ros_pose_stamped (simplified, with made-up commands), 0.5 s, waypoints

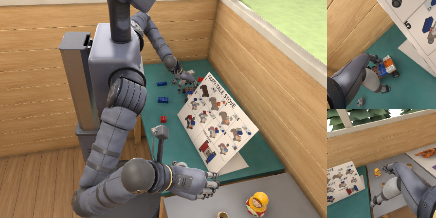R 259 -440 1142, 30 64 -71, 90 -43 0, 96, tips 15 -12 123, 21 106 124, 4 106 125, -13 107 122, -28 104 102. L 389 295 852, 3 1 -100, -100 -8 -3, 72, tips 15 -3 125, 24 -89 126, 6 -92 126, -10 -40 66, -22 -39 60. Base. Camera 107 -822 1723, 10 74 -67, 99 -9 5
right_pose: {position: {x: 0.2593, y: -0.4400, z: 1.1421}, orientation: {x: -0.781, y: -0.494, z: -0.321, w: 0.206}}
right_gripper: {position: 0.0960}
right_thumb: {thumb_x: 0.0149, thumb_y: -0.0121, thumb_z: 0.1231}
right_index: {index_x: 0.0211, index_y: 0.1057, index_z: 0.1242}
right_middle: {middle_x: 0.0039, middle_y: 0.1063, middle_z: 0.1253}
right_ring: {ring_x: -0.0125, ring_y: 0.1067, ring_z: 0.1216}
right_little: {little_x: -0.0281, little_y: 0.1044, little_z: 0.1022}
left_pose: {position: {x: 0.3890, y: 0.2954, z: 0.8524}, orientation: {x: -0.736, y: 0.677, z: -0.007, w: 0.015}}
left_gripper: {position: 0.0724}
left_thumb: {thumb_x: 0.0151, thumb_y: -0.0030, thumb_z: 0.1247}
left_index: {index_x: 0.0243, index_y: -0.0888, index_z: 0.1259}
left_middle: {middle_x: 0.0058, middle_y: -0.0920, middle_z: 0.1263}
left_ring: {ring_x: -0.0100, ring_y: -0.0405, ring_z: 0.0659}
left_little: {little_x: -0.0215, little_y: -0.0387, little_z: 0.0599}
base: {forward: 0.0000, left: 0.0000, turn_left: 0.000}

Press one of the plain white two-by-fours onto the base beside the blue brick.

right_pose: {position: {x: 0.2583, y: -0.4412, z: 1.1428}, orientation: {x: -0.781, y: -0.495, z: -0.322, w: 0.206}}
left_pose: {position: {x: 0.3870, y: 0.2956, z: 0.8824}, orientation: {x: -0.735, y: 0.678, z: 0.000, w: -0.001}}
left_gripper: {position: 0.0730}
left_thumb: {thumb_x: 0.0148, thumb_y: -0.0026, thumb_z: 0.1248}
left_index: {index_x: 0.0234, index_y: -0.0904, index_z: 0.1261}
left_middle: {middle_x: 0.0065, middle_y: -0.0914, middle_z: 0.1257}
left_ring: {ring_x: -0.0099, ring_y: -0.0404, ring_z: 0.0657}
left_little: {little_x: -0.0208, little_y: -0.0397, little_z: 0.0592}
base: {forward: 0.0000, left: 0.0000, turn_left: 0.001}
